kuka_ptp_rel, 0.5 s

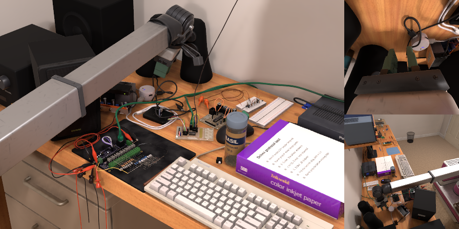R joints 86 94 351 339 17 -97 -104, 87 -1212 827, 29 7 -96, -34 94 -3, 26. Camera -924 -2 1661, 53 -66 -53, -78 -63 1

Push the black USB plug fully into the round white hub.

PTP_REL {A1 -0.25, A2 0.22, A3 -1.3, A4 -1.0, A5 0.74, A6 -1.51, A7 35.11}
